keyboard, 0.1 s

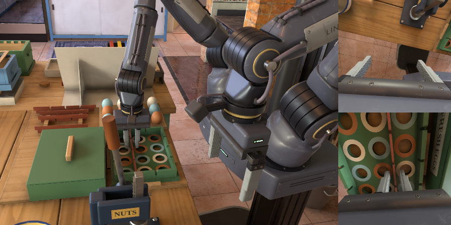R -87 589 802, 0 100 0, -98 0 -20, 22. L 132 362 424, 0 100 0, -33 0 94, 110. Base. Camera 631, 3 50 87, 100 -6 0

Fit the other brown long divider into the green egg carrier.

R> r10
